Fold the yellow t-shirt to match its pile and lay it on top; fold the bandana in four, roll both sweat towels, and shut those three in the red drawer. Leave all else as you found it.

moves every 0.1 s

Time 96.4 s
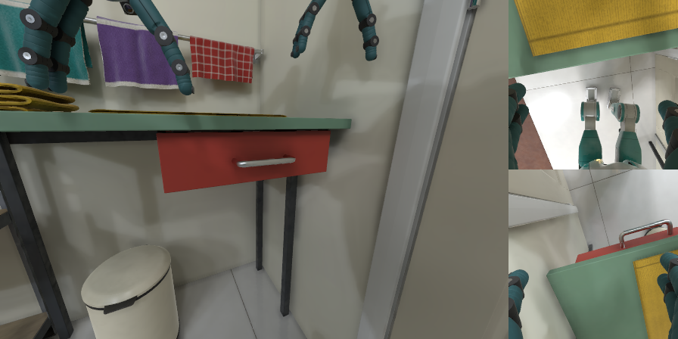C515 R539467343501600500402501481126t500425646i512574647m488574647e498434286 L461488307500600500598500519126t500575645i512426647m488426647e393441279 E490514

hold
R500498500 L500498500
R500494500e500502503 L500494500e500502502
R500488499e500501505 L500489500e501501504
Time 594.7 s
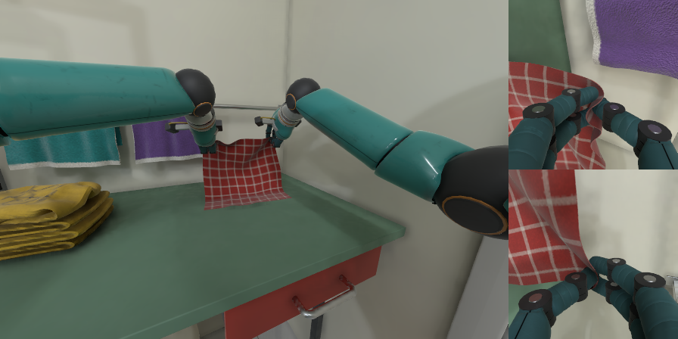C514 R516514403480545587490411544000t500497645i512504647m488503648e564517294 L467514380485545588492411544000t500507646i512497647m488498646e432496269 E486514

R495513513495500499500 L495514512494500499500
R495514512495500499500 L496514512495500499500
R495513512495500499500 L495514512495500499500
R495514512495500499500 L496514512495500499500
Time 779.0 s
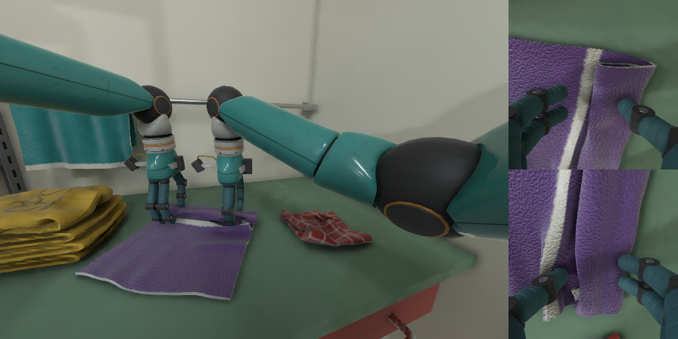C515 R490552344501599511505489599050t500466645i512533647m488533646e544515292 L452549345501599511505489599050t500534645i512467647m488467646e425482270 E486514

R500500498496500501500 L500500498497500501500
R500499498497500501500 L500500497497500500500
R500500498498500500500 L500500498498500500500
hold
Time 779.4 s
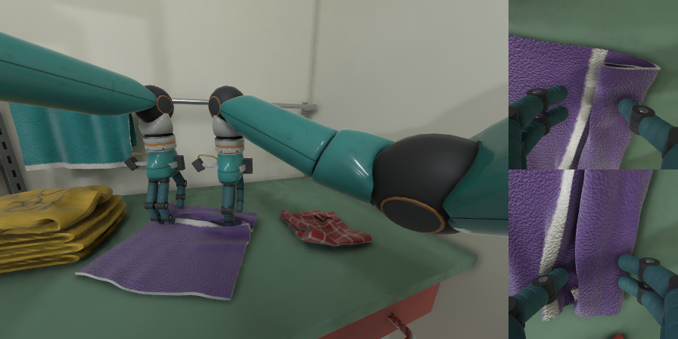C515 R490552343500600507505493600050t500466645i512533647m488533646e544514292 L452549344501600507505493600050t500534645i512467647m488467646e426482271 E486514

hold
hold
R500491499501500500500t500491500i500509500m500508500
R500482498502500500500t500483500i500517500m500517500
R500479498503500500500
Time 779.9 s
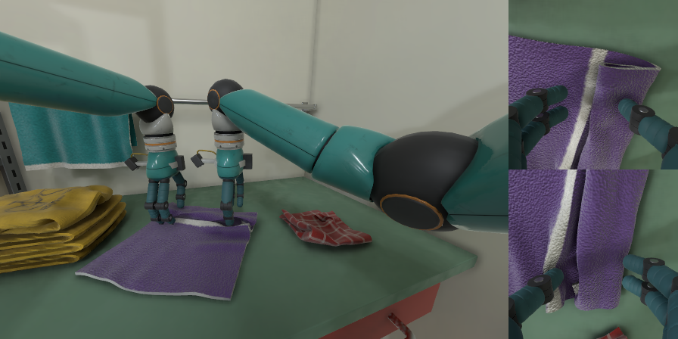C515 R490548342500600508505492600066t500458646i512541647m488540647e544514292 L452549344500600507505493600050t500534645i512467647m488467646e427482271 E486514

R500481496
R500487493502500500500e504497502
R500495489502500499500e507502500
R500500486e507505499 L500500500
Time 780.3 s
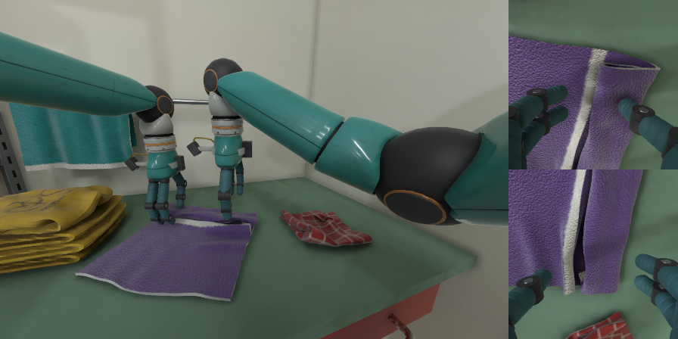C515 R490542339501599512505488599083t500449645i512549647m488550646e545513293 L452549344500600508505492600050t500534645i512467647m488467646e427482270 E486514

R499503486500500500500e506506499
R498502487e506504499
R499504487e507502500
R500509491499500500500e509500502
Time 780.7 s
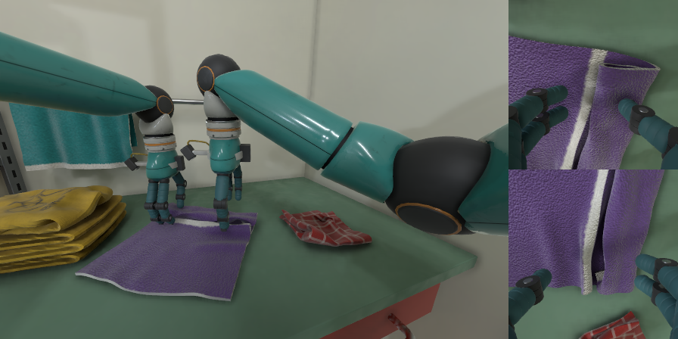C515 R489543333501599513505487599083t500449645i512549647m488550646e548515293 L452549344500600507505492600050t500534645i512467647m488467646e427482270 E486514

R500513495498500500500e509499503
R500516498497500500500e508498503
R499516500497500500500e507497503
R499514500e505497502
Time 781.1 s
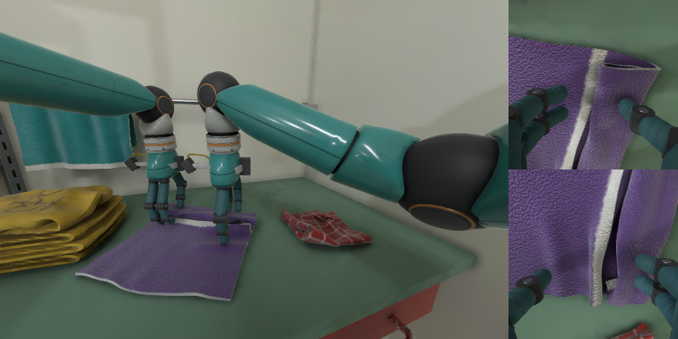C515 R489550332501600509505491599083t500449645i512549647m488550646e551514294 L452549344500600507505493600050t500534645i512467647m488467646e427482270 E486514

R500512500499500501500e505499501
R501507500
R501503500499500500500
hold
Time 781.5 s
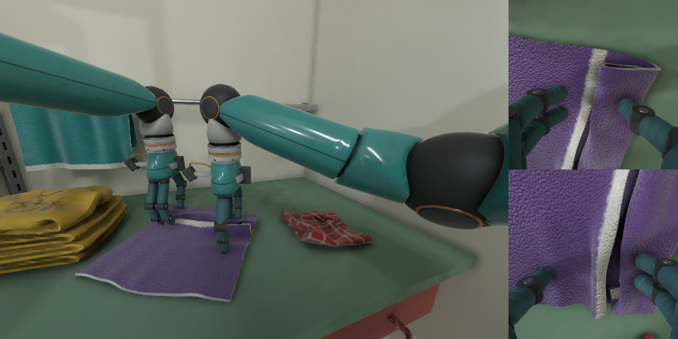C515 R489553332500600508506492600083t500449645i512549647m488550646e553514294 L452549344500600507505493600050t500534645i512467647m488467646e427482270 E486514

hold
R500501501t500497500i500503500m500503500
R500502502t500489500i500512500m500511500e502496503
R500502502499500500500t500483500i500518500m500514500e503493505
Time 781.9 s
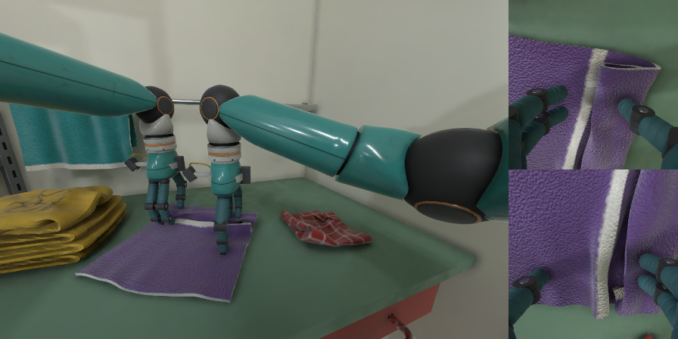C515 R489553332501600508505492600097t500443646i512557647m488556647e553513295 L452549344500600507505493600050t500534645i512467647m488467646e427482270 E486514

R500501503t500484500i500518499m500516500e502493504
R500501503t500486499i500512499m500514500
R500501503t500489498i500503500m500510499
R500501503t500493498i500498500m500501500
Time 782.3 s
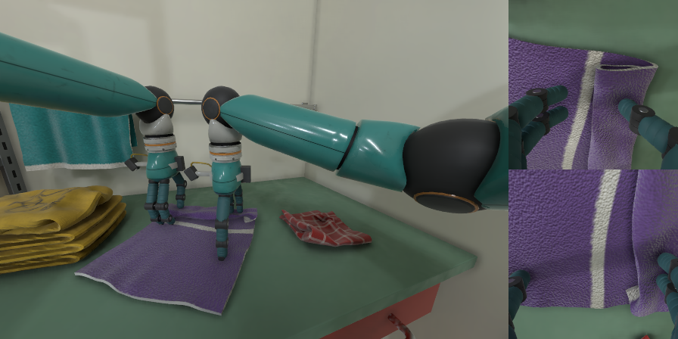C515 R489553334501600506506493600126t500426645i512570646m488573646e553511296 L452549344500600507505493600050t500534645i512467647m488467646e427482270 E486514

R500501503t500497498m500496500
R500501503500500500500t500500499
R500500504t500508502i500498501m500498501
R500500504t500513504i500496502m500497502
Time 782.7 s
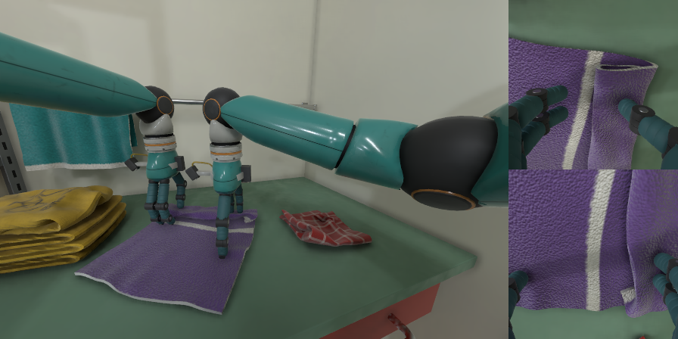C515 R490554335501600506506494600123t500428644i512567647m488569647e553510296 L452549344500600507505493600050t500534645i512467647m488467646e427482270 E486514

R500500503500500500500
R500500503
Rt500505501
Ri500499500m500499500
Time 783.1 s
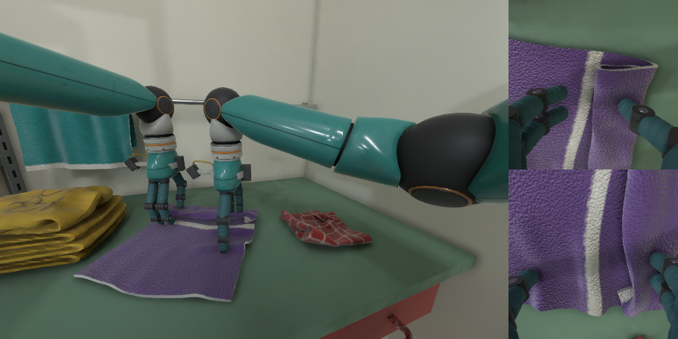C515 R490553336501600506506494600113t500435646i512564648m488566648e552510296 L452549344500600507505493600050t500534645i512467647m488467646e427482270 E486514

R500501501500500500500
Rt500501500i500500499
Ri500501499m500501499
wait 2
Rt500500499
R500500500t500502500i500499500m500499500 L500499500t500505500i500496500m500495500
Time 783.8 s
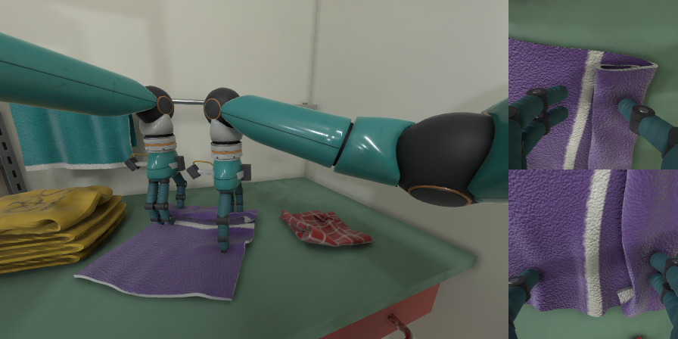C515 R490553336501600505506495600113t500436646i512564647m488566647e552510296 L452549344500600507505493600050t500534645i512467647m488467646e427482270 E486514

R500494502502500500500t500510501i500493501m500493501 L499493499t500512500i500488500m500488500
R501486504503500500500t500519502i500486502m500485502 L499487498
R500481505t500524501i500481501m500481502 L500485498501500500500
R500483505501500500500t500519500i500484501m500485501 L500487498
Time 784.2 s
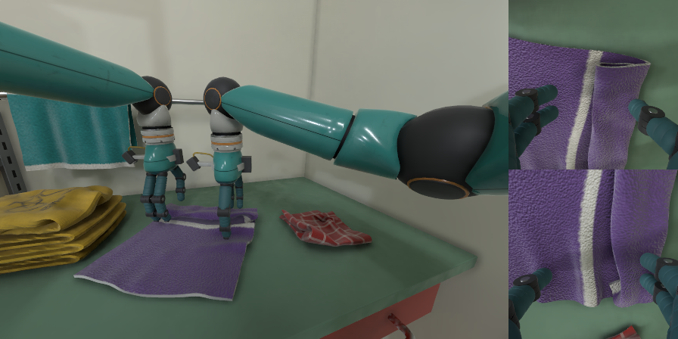C515 R490548338500600508506492600082t500453648i512551649m488553649e552507297 L452544344500600508505492600072t500545645i512456647m488456647e425479270 E486514

R501489508502500500500t500513499i500488500m500489500 L500492502501500500500
R501495511t500485498i500504498m500505497 L500496505502500500500
R501499512501500500500t500490498i500502497m500504497 L501499506
R500498510501500500500i500502498m500501498 L501498506501500500500
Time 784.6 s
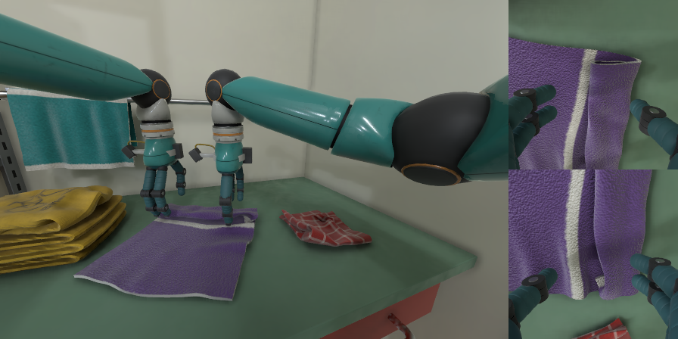C515 R490545342500600510506490599078t500452646i512545647m488549647e551504298 L452542345500599510505490599073t500546645i512455647m488456646e425478270 E486514

R500499506t500502499m500497499
R500500502501500500500t500506500i500495500m500495500 L500500501
Rt500501500i500501500m500498500
Ri500501500
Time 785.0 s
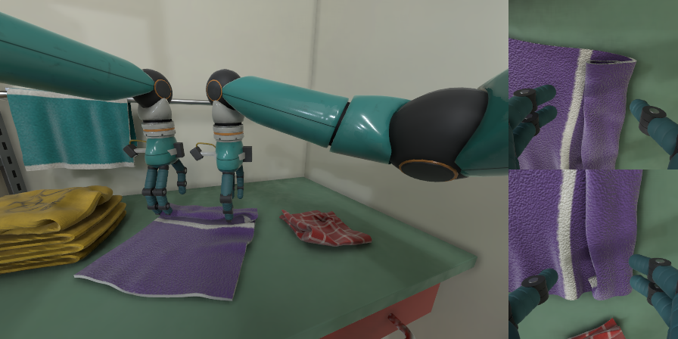C515 R490545343500599511505489599072t500455645i512544647m488545647e551504299 L452542346500599511505489599073t500546645i512455647m488456646e426478270 E486514

R499500500
R498500499500499500500 L498500498500499500500 B501500498
R495500497 L494500495 B502501493
R491500496500498500500 L491500493500498500500 B503502489
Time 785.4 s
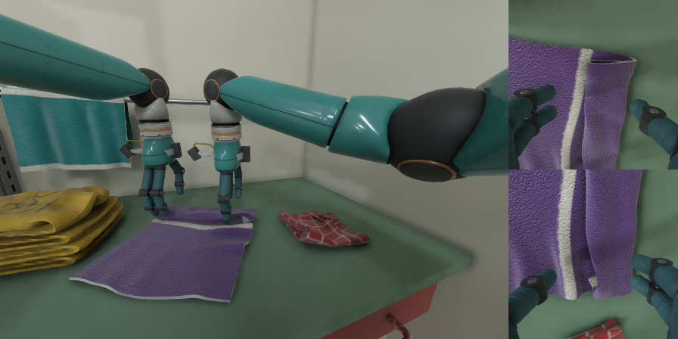C515 R488545343500599511504489599073t500454645i512545647m488545647e550504298 L450542345500599511504489599073t500546645i512455647m488456646e423478269 E486514

R488500494500497500500 L488500491500497500500 B504503485
R487500493500496500500 L486500489500496500500 B505504482
R487500493500496500500 L486500488500496500500 B506504481
R486500492500496500500 L486500487500496500500 B506504481
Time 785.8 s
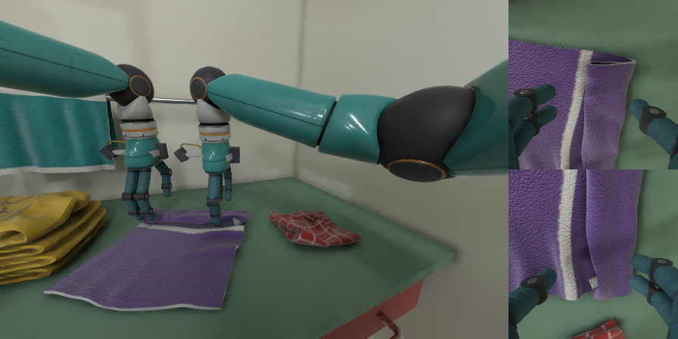C515 R483545339500599511499489599073t500454645i512545647m488545647e546503298 L445542340499599511498489599073t500546645i512455647m488456646e415478265 E486514

R486500492500496500500 L486500487500496500500 B506504481
R488500493500497500500 L488500488499497500500 B505503482
R490500494500497500500 L491500490499497500500 B504502485
R494500495 L494500493 B503502490
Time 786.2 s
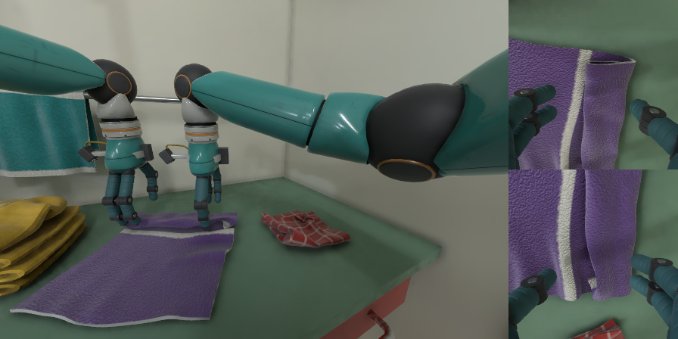C515 R478545337499599511494489599073t500454645i512545647m488545647e543503297 L440542335498599510494489599073t500546645i512455647m488456646e408477262 E486514

R497500497500499500500 L496500496500499500500 B502501494
hold
hold
hold
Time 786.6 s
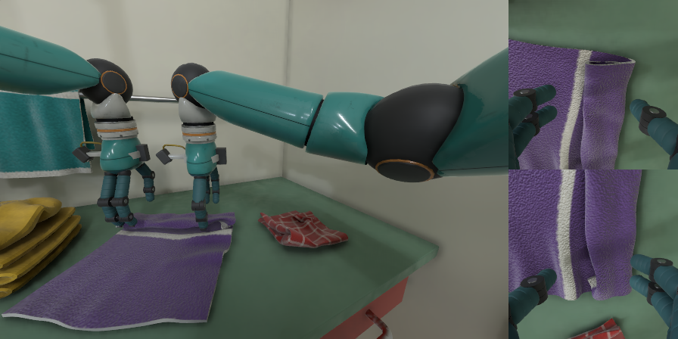C515 R477545336499599511493489599073t500454645i512545647m488545647e542503296 L439542334498599510493489599073t500546645i512455647m488456646e407477261 E486514

R500500505499500500500t500501500i500499500m500499500 L500501504t500499500i500501500m500501500
R499501511t500506500i500496500m500496500 L499502509499500500500t500494500i500504500m500504500
R499502514498500500500t500503500i500497500m500497500 L499502511498500500500t500496500i500503500
R499502513498500500500t500505500i500496500m500495500 L500503510498500500500t500494500i500505500m500505500
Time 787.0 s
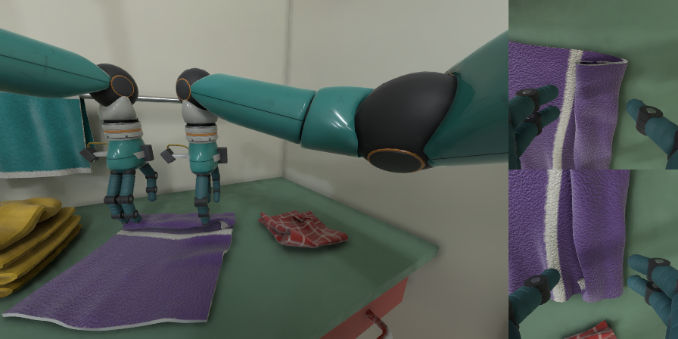C515 R477546340499600509493491599067t500458645i512542647m488542647e540501297 L439542337499600509493491599066t500542645i512458647m488459646e411478263 E486514

R500505510496500500500t500500501i500499500m500499500 L500506509497500499500t500500501i500501500m500501500
R500508508495500500500t500499500 L500509507495500499500t500501500
R499511505494500500500t500499500 L500512504494500500500
R499511503494500500500 L500513502495500500500
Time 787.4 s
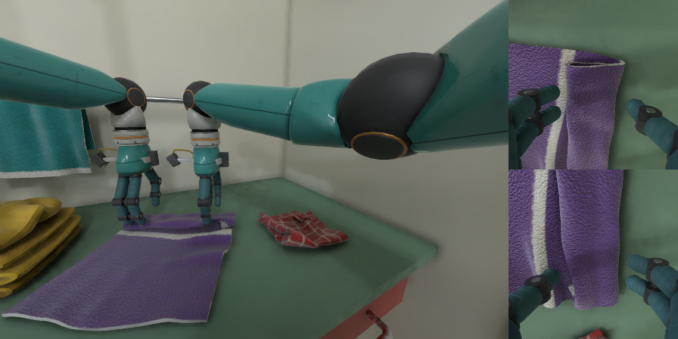C515 R477549343499600500493500600066t500458646i512541647m488541647e535497296 L439547340500600501493499600065t500542645i512459647m488460646e419481267 E486514

R500512500496500500500 L500513500497500500500
R500512500 L500512499
R500508500 L500507500
L500502500500500500500
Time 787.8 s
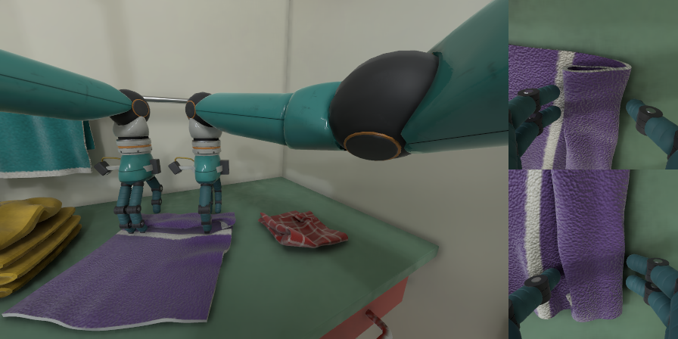C515 R477553343499600498493502600066t500458646i512541647m488541647e533497295 L439550340500600499493501600065t500542645i512459647m488460646e422483268 E486514

L500500500
R501500500499500499500
hold
hold
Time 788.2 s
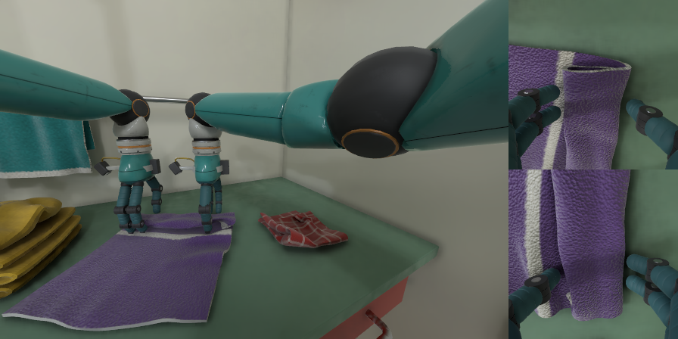C515 R477553343500600497493503600066t500458646i512541647m488541647e532497295 L439550340500600499493501600065t500542645i512459647m488460646e422483268 E486514

R499497500498500500500t500504500i500496500m500496500 L499497501497500500500t500496500i500504500m500504500
R499494500496500500500t500512500i500488500m500488500 L500494501494500500500t500488500i500512500m500512500
R500494500t500512500i500488500m500488500 L501494501495500500500t500488500i500512500m500512500
R501497501499500500500t500504500i500497500m500497500 L500498501t500499500i500501500m500501500
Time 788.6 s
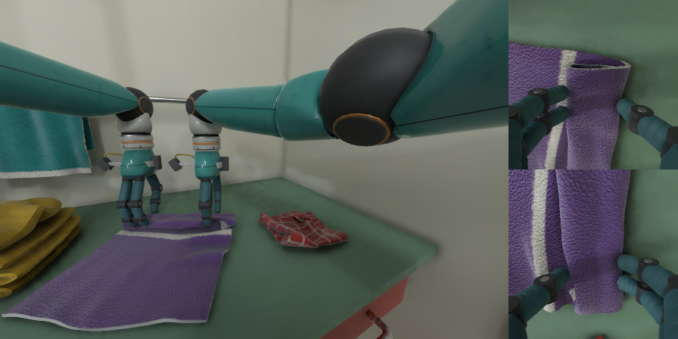C515 R477551343500600494493506600046t500469646i512531647m488531647e530494294 L439549340500600493493507600045t500532645i512469647m488469647e428483271 E486514

R500499502t500510498i500493499m500493499 Lt500493499i500505499m500505499
R499500502t500518495i500486497m500486497 L499500502t500484496i500512497m500512497
R499501502t500522493i500482496m500482496 L500500503t500476493i500519496m500519496
R500501503t500515495i500486497 L501501503t500481493i500516496m500516496
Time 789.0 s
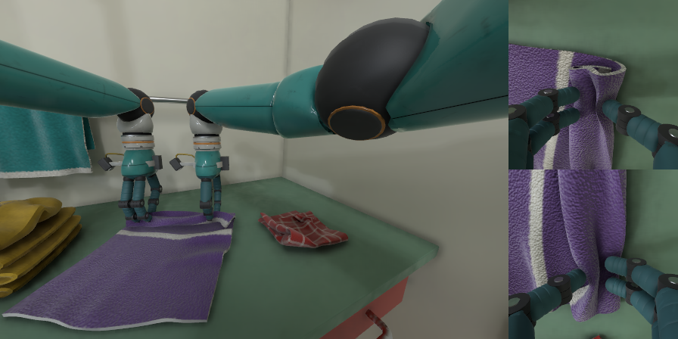C515 R477551344500600493493507600013t500487640i512517644m488517644e528492294 L439549341500600493493507600015t500514641i512482644m488482644e430483271 E486514

R500500503t500505499i500493499m500494499 L500501503t500492498i500509499m500509499
R500501502t500498503i500499501m500499501 L499501502501500500500t500501502i500502501m500502501
R500501502501500500500t500495504i500502502m500501502 Lt500504504i500499502m500499502
Rt500495503m500502502 L500501501501500500500t500504504i500498502m500498502
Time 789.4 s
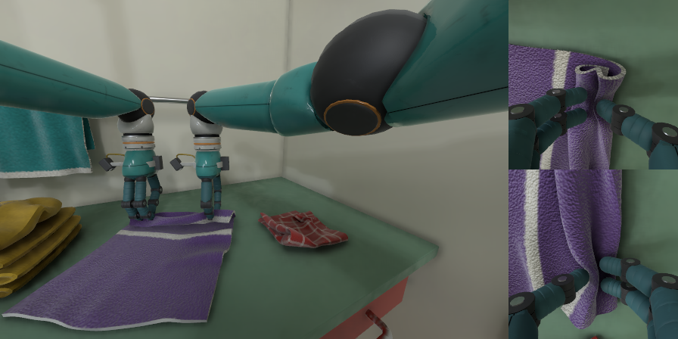C515 R477552345500600494493506600011t500487643i512515645m488515645e527491293 L439549342500600494493506600010t500513642i512486644m488486644e431483272 E486514

Rt500497502 Lt500504503m500498502
Ri500501501m500501501 Li500499501
Rt500498501i500502501m500501501
Lt500502501i500499501
Lm500499501
Rt500499501
Rm500501500
R500500498t500497501i500502501m500502501 L499499500502500500500t500502500i500498500m500498500
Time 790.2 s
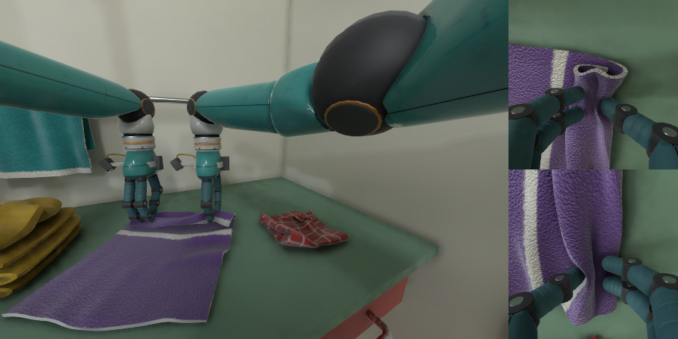C515 R477552345500600494493506600017t500483645i512517646m488517646e527492294 L439549342500600494493506600016t500517645i512483646m488483647e431483272 E486514

R500499496501500500500t500494500i500506500m500506500 L500497499504500500500t500505500i500496500m500496500
R500499496502500500500t500492500i500507500m500507500 L500497498504500500500t500507500i500494500m500494500
R500498496502500500500i500506500m500506500 L500498498503500500500
R501496496503500500500 L500494499503500500500
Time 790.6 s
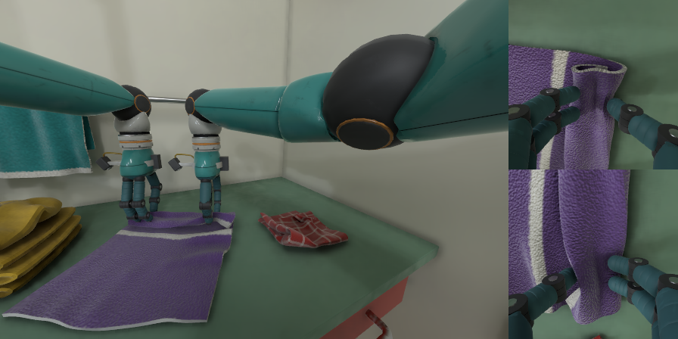C515 R477551343500600496493504600031t500475645i512523646m488524646e531495295 L439548342500600500493500600028t500523645i512478646m488479647e423482269 E486514

R501493496504500501500 L500489499504500500500
R500489497504500501500 L500486500504500500500
R500485499504500500500 L500487500503500500500
R500483500504500500500 L500487501502500500500
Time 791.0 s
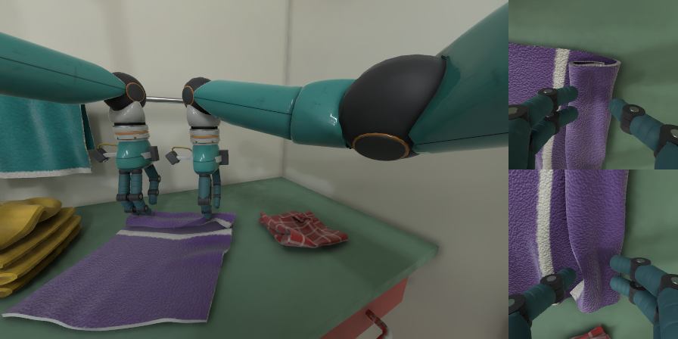C515 R477546342499600503493497600033t500474645i512524646m488525647e536498296 L439543342499600505493495600030t500524645i512477646m488477647e418480267 E486514

R501484500504500500500 L500488501502500500500
R501490500503500500500 L500492501
Le500495500
hold
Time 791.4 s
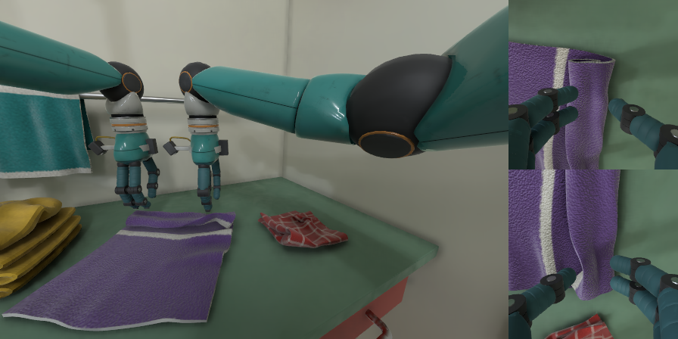C515 R477542343499600507493493599033t500474645i512525646m488525647e538497297 L439540342499600507493493600030t500524645i512477646m488477647e417477267 E486514

hold
B501501499
B508504497
B517510495
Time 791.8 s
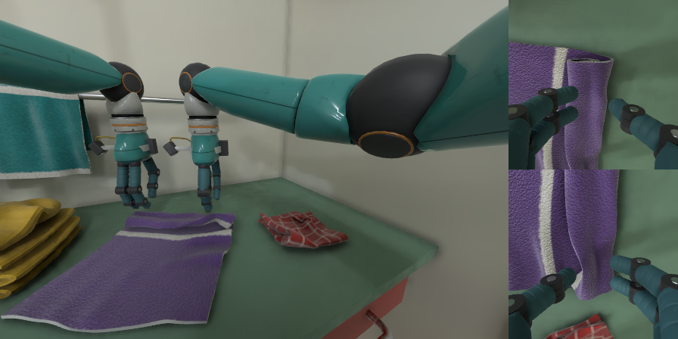C514 R477542343499600507493493599033t500474645i512525646m488525647e537497298 L439539342499600507493493599030t500524645i512477646m488477647e416477267 E486514

B522513493
B518510494
R499500500
hold
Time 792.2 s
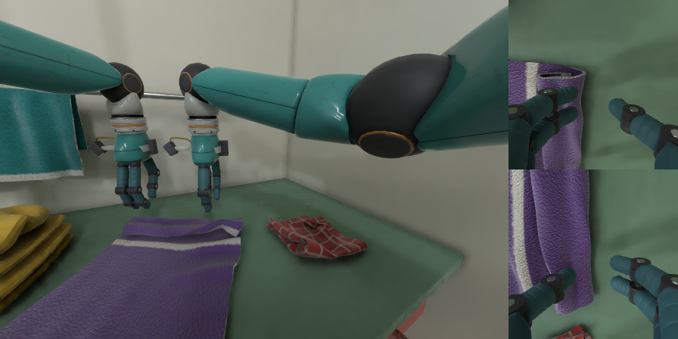C515 R477543342500600507493493600033t500474645i512525646m488525647e539497296 L439540342500600506493494600030t500524645i512477646m488477647e418477266 E486514

hold
hold
hold
hold
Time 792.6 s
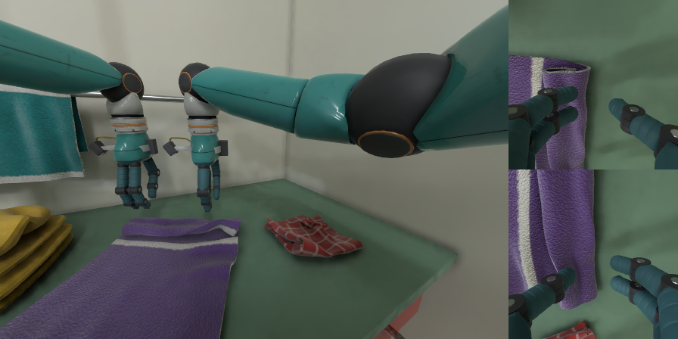C515 R477542342500600507493493600033t500474645i512525646m488525647e538497297 L439540342499600507493493600030t500524645i512477646m488477647e417477267 E486514

hold
hold
hold
hold
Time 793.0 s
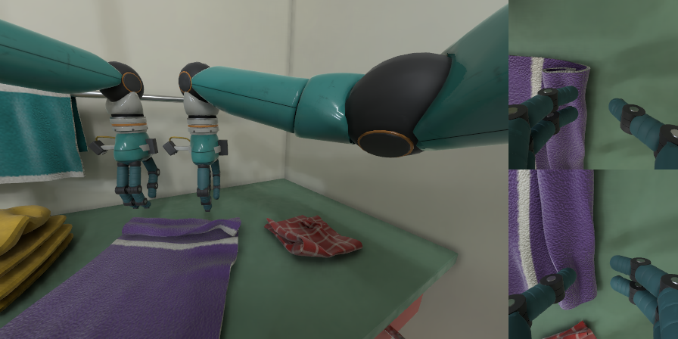C514 R477542343499600507493493599033t500474645i512525646m488525647e537497297 L439540342499600507493493600030t500524645i512477646m488477647e417477267 E486514

R503505501498500500500 L504505498498500500500m500501500
R507510501495499500500t500506498i500496499m500495499 L508508495495499500500t500496499i500503499m500504499
R508513501494498499500t500503500i500497500m500497500 L508512495494498499500t500498500i500502500m500502500
R506513501494499499500t500505499i500496499m500496499 L506513496493499499500t500497499i500503499m500503499
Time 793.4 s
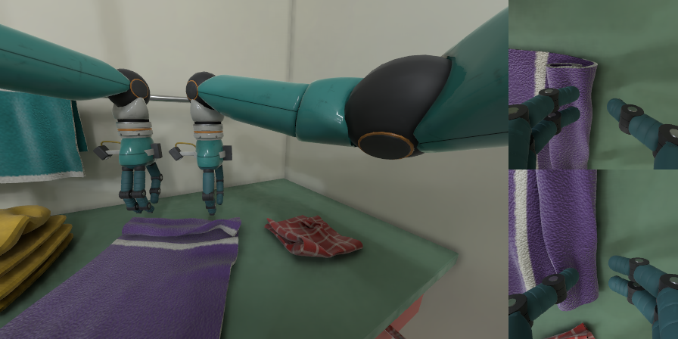C515 R479546343500600501492499600028t500478644i512522646m488522646e537497297 L441543340500600501492499600026t500522644i512479646m488480646e420479268 E486514

R502513499493499500500t500511497i500491498m500491498 L503514496493499500500t500492498i500507499m500507498
R500514498493499500500t500501500i500499500m500499500 L502514497493500500500t500500501i500501500m500501500
R500514499492500499500t500505499i500496499m500495499 L500515498492500500500t500496500i500503500m500503500
R500513500492500499500t500495502i500503501m500503501 L500514498493500499500t500504501i500497501m500496501
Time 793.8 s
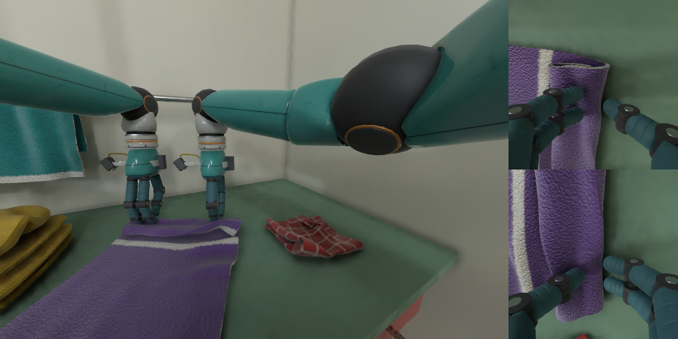C515 R480552342501599490491510599018t500483644i512518645m488518645e532495295 L442549339501599490491510599019t500519644i512482646m488483646e431483271 E486514

R500508500495500500500i500503501m500503501 L500508499496500500500t500503501
Rt500495502
Li500497501m500498501
Rt500498501 L500501500500500500500m500498501
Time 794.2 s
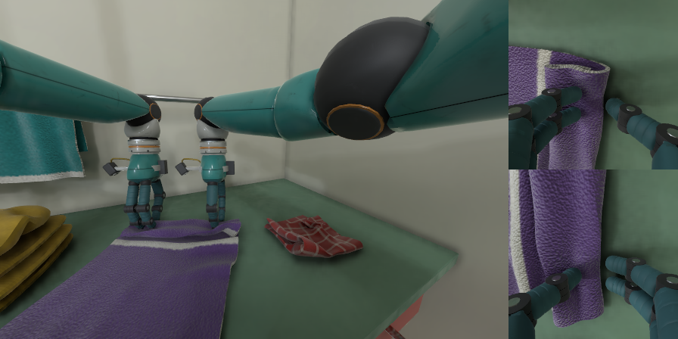C515 R480554342501599485491515598024t500479645i512520646m488520646e528493294 L442551339501599486491514599024t500521645i512480646m488480646e437484273 E486514

Rt500498501
hold
Rt500504500i500497500m500497500 Lt500496500i500503500m500504500
R500500499499500499500t500506500i500496501m500496501 L500500499t500495500i500504500m500505500
R500500498m500496500 L500500498499500500500t500495500i500504500m500505500
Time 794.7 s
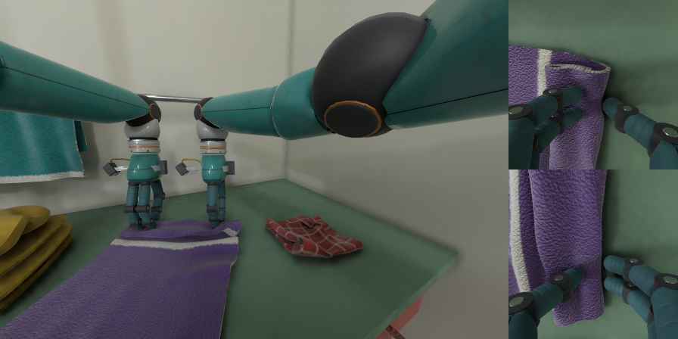C515 R480554341502599484491516598019t500482646i512518647m488518647e527492293 L442551338501599486491514599018t500518645i512482646m488483647e436484273 E486514

R500500497499500500500t500506500i500495500m500495500 L500500498t500495500i500504500m500505500
R501501497t500506500i500494500m500494500 L501500498t500495500i500504500m500505500
R500500497499500500500t500506500i500494500 L500500497t500495500i500504500m500505500
R500500497t500506500i500494500m500495500 L500500497499500500500t500495500i500504500m500505500
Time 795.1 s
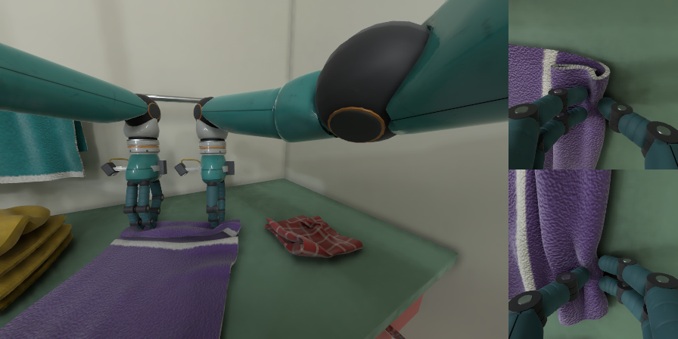C515 R480554340502599483491517598007t500488646i512513647m488513647e528493294 L442551337501599485491515598008t500513646i512487646m488488647e434484272 E486514

R500500497t500506499i500494499m500494499 L500500498t500495500i500504501m500506500
R501500498t500506499i500493499m500494499 L500500499501500500500t500494500i500504501m500506500
R500500499501500500500t500506499i500494499m500494499 Lt500494499i500505500m500506499
Rt500501500i500494500m500494500 Lt500493499i500507499m500507499
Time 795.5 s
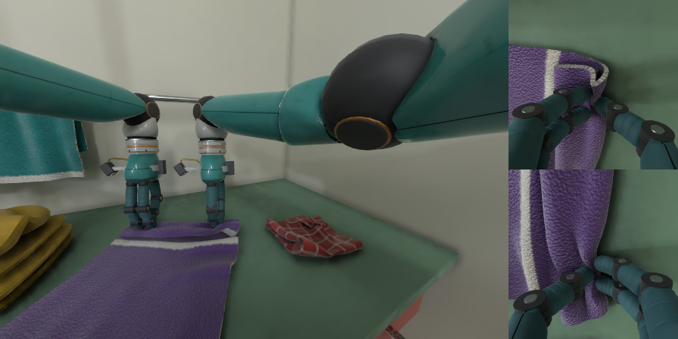C514 R480553339502599484491516598001t500492647i512509648m488510647e530495294 L442550336501599486491515599003t500510647i512490647m488491648e432484272 E486514

R500501500501500500500t500501499i500493499m500493499 L500500500501500500500t500498499i500507499m500505499
R500501500501500500500i500492499m500492499 L500500500502500500500i500507499m500503498
R500501499502500500500t500504498i500496498m500497498 Li500507499m500502498
Rt500509497i500494497m500494497 L500500500501500500500t500495498i500503499m500504499
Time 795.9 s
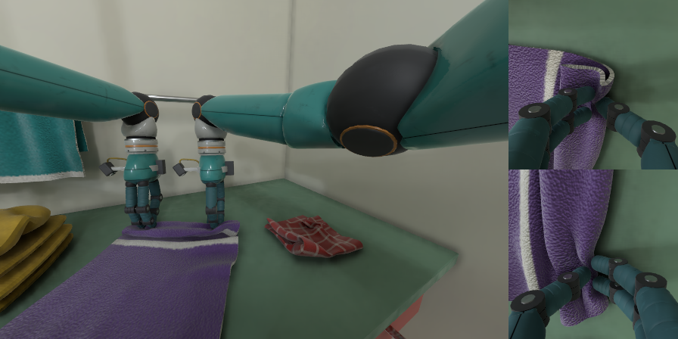C514 R480554339502599486491514599000t500489647i512507648m488507648e532496295 L442550336501599487491513599002t500511647i512494648m488491647e429484271 E486514

Rt500513495i500491496m500492496 Lt500490496i500505497m500507498
R500500501t500515493i500489494m500489495 Lt500486494i500508495m500510496
Lt500485493i500510495m500511495
Ri500489495
Rt500514494
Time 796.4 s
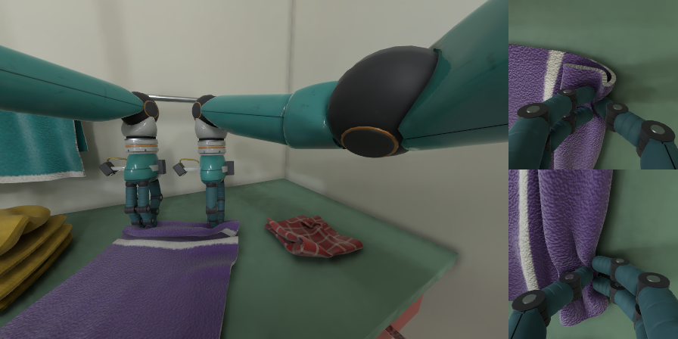C515 R480553339502599486491514599000t500491646i512507647m488506647e532497295 L442550336501599488491512599000t500510646i512494647m488493647e428484271 E486514

R500500500501500500500 L500500500501500500500
R500498500505500501500 L500498500504500500500
R500496499509500501500 L499495498508500500500
R501493497511500501500 L500492496510500501500
